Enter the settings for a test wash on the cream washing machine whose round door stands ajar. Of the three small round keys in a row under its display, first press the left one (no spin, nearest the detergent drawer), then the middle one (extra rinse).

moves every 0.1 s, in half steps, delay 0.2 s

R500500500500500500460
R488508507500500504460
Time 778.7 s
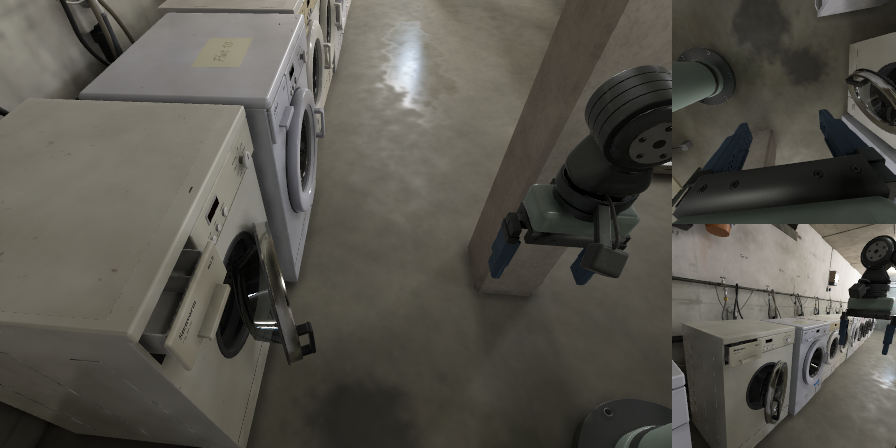C549 R562602316500600500401500510094e587550312

R466520519500500509460
R440530531502500514500
R423540540504500520460
R414544545502500523460
R411542546502500523460
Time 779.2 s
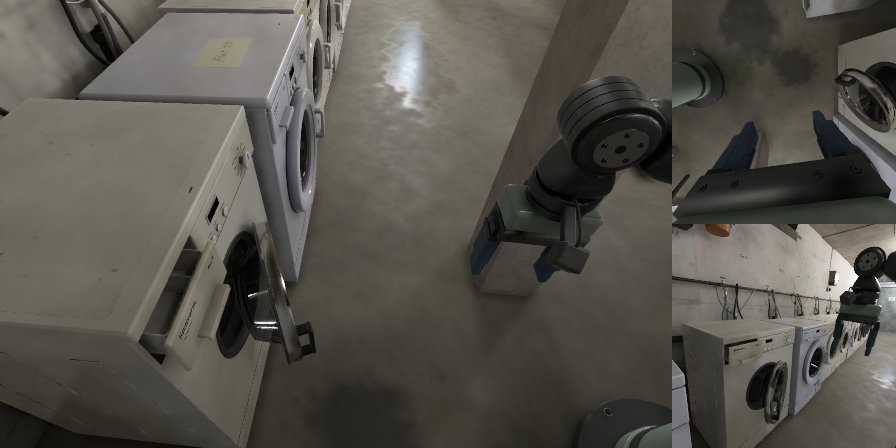C549 R553607321492600501401492510073e583554315

R409542545502500523460
R412540544504500524460
R410540543504500524460
R408538542502500523500
R406538541501500525500
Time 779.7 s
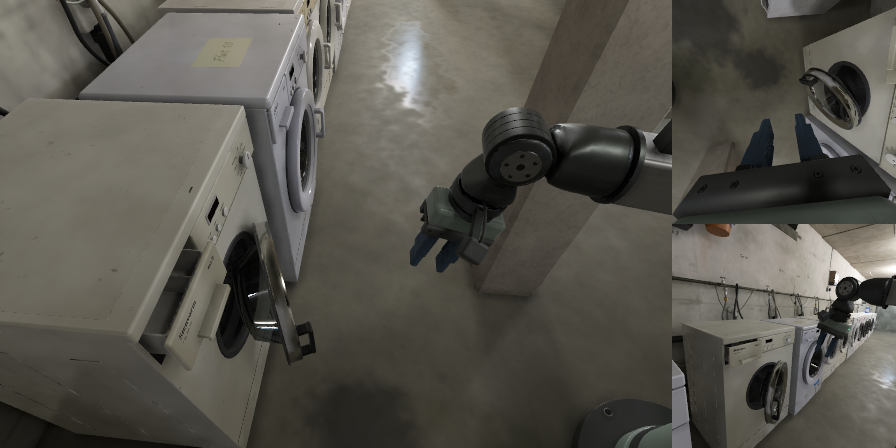C549 R529619333471596503405471510028e571565325

R406536541503500526500
R407534539504500524500
R405534540502500523500
R405534540502500523500
R407532539502500523500
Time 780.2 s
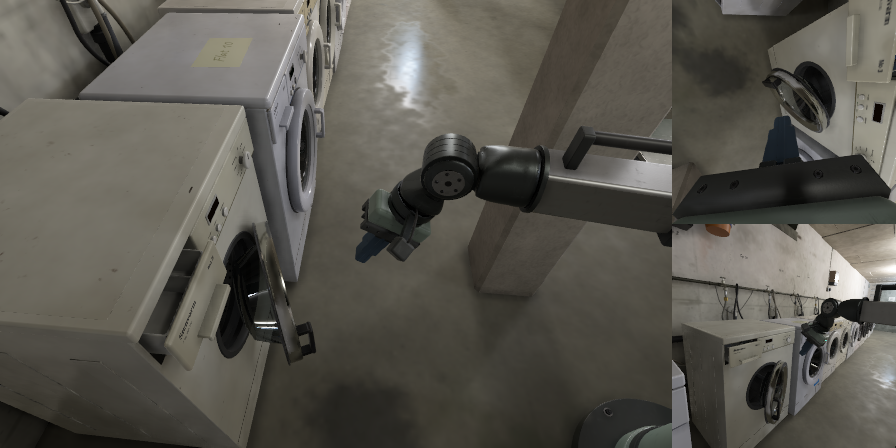C549 R504629344451587505413451509000e558578334

R406532538504500524500
R406530538504500524500
R405530536502500523500
R406528537502500523500
R406530537502500523500
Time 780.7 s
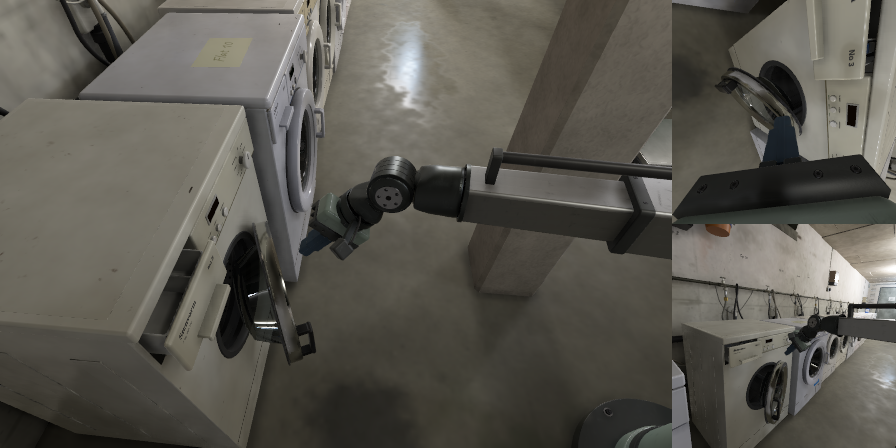C549 R478637354433574507426433508000e542592343

R406528537502500523500
R415526532503500521500
R435518524503500517500
R463510513
R486504506
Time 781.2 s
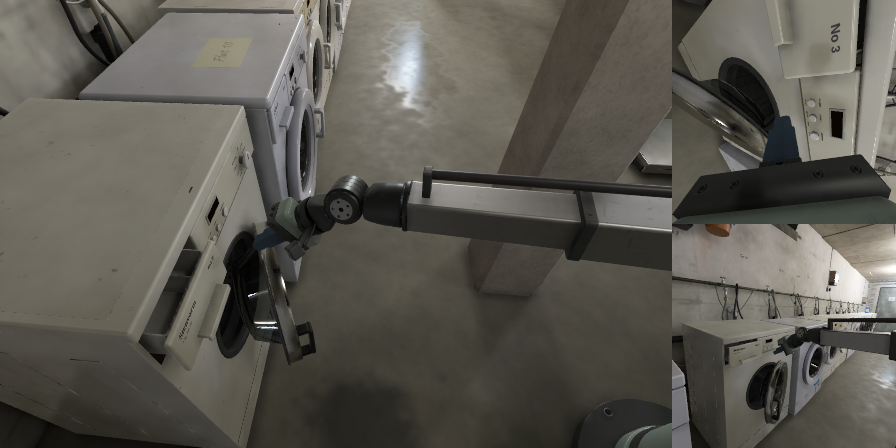C549 R454645363420559508441420506000e525607351

hold
hold
R496500500
R475502501499500502500
R453506506
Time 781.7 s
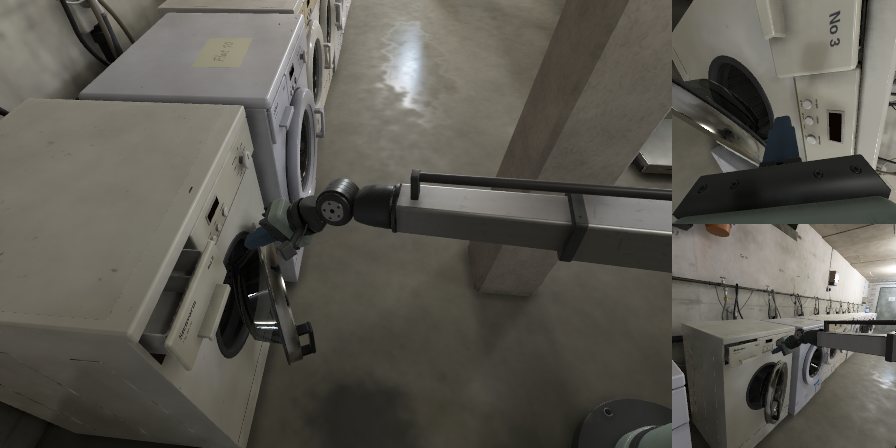C549 R451646365419558508443418506000e522609353

R438506508
R438504508
R449504504
R462502504
R471500504
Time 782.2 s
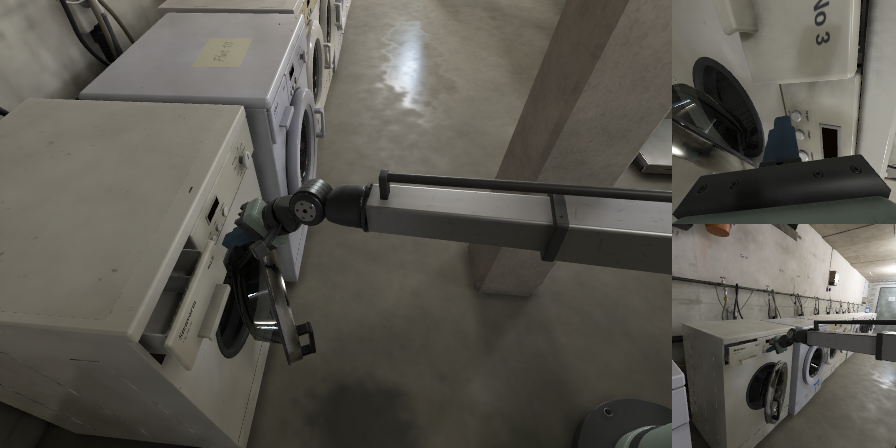C549 R438647366418557508443418506000e510611355

R477500502
R482500500
R484500501
hold
hold
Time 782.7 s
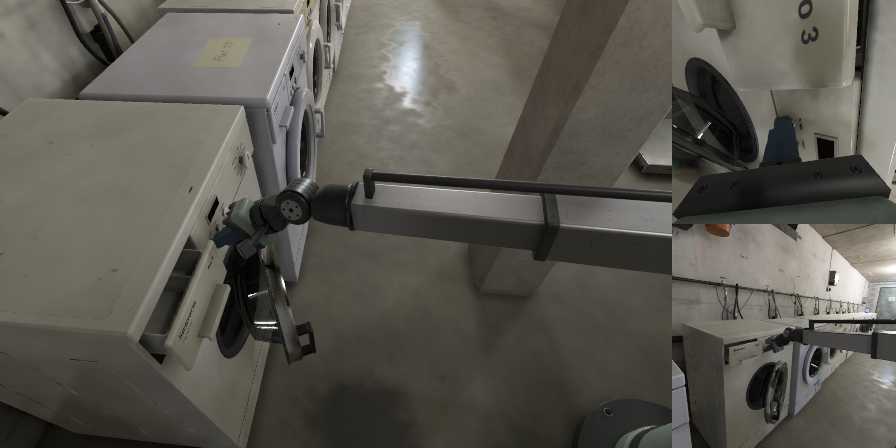C549 R434647367419558508442418506000e504611355

R506500501
R527500504
R532500527
R520500545
R498500541
R480500523
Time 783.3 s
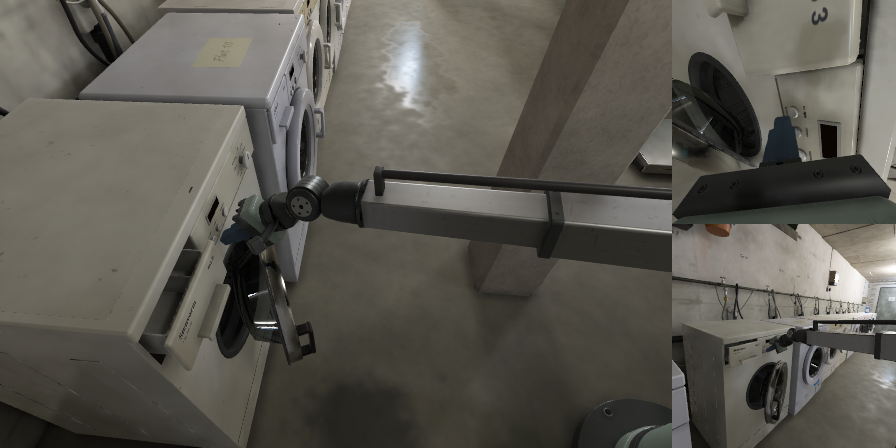C549 R438647370418557508443418506000e509611357

R470502512
R472500507
R484500501
hold
R486500502
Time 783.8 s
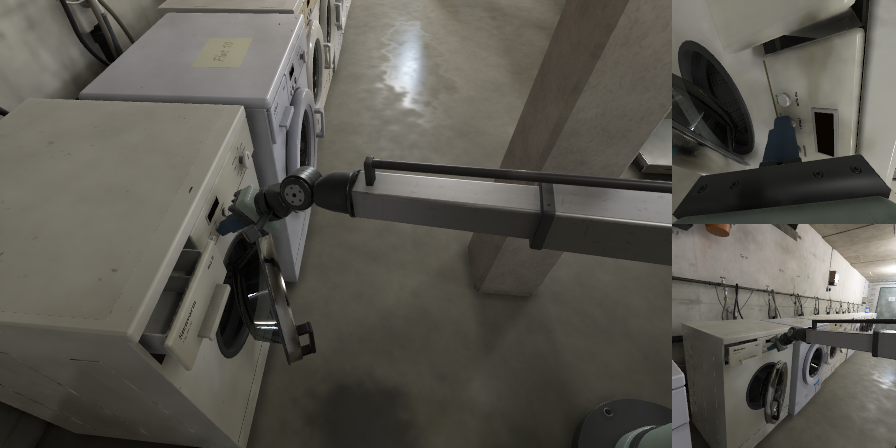C549 R434647375419558508443418506000e505611363

hold
R488500501
R507498499
R530496497501502503540
R556486494500500500540
R572478493500500500540
R580464492500500500540
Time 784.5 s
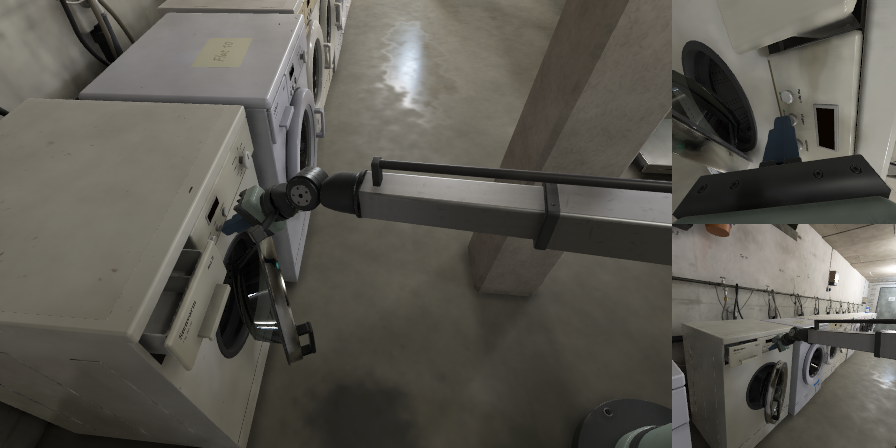C549 R439646374418557509443418506000e508611362

R580456492500500500540
R580448492500500500540
R575446492500500500540
R565450494500500500540
R554456495500500500540
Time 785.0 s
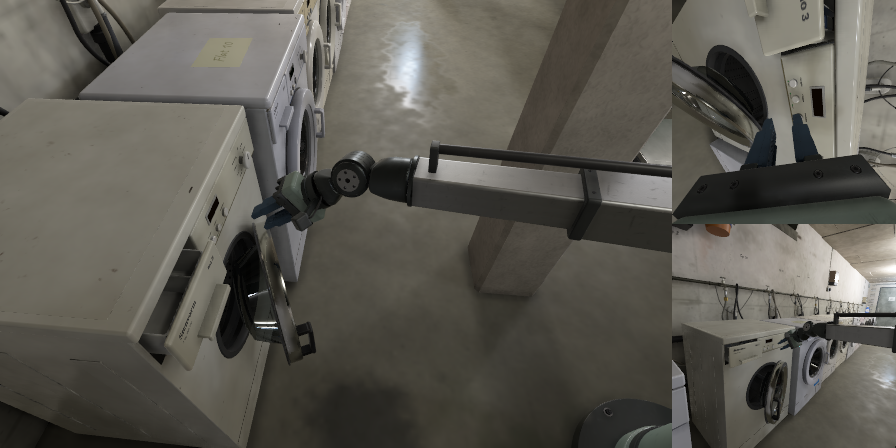C549 R460635372418557508443418506030e528601360

R540466495500500500540
R529478496500500500540
R512490499500500500532
hold
hold
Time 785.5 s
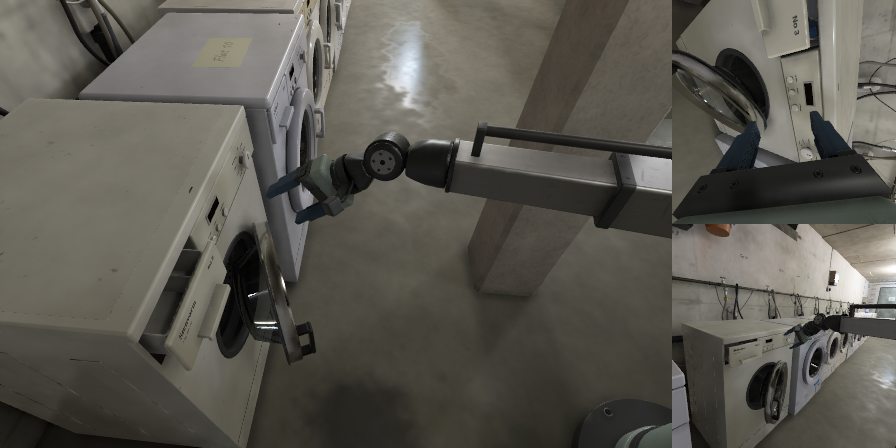C549 R471626371418557508443418506075e542592358

R500500500
hold
hold
hold
hold
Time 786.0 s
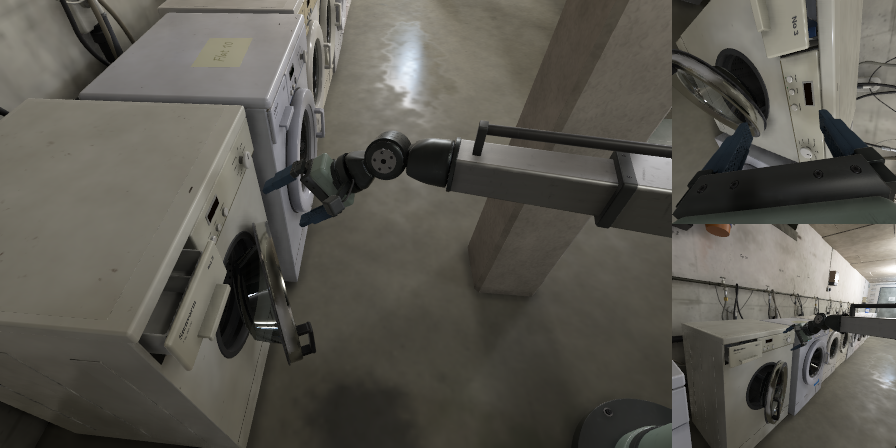C549 R471626371418557508443418506094e542592358

hold
hold
hold
hold
hold
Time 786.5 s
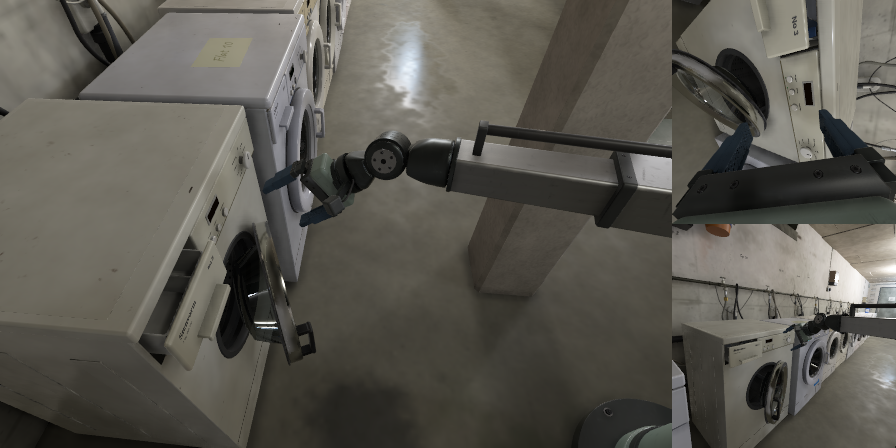C549 R471626371418557508443418506094e542592358

done
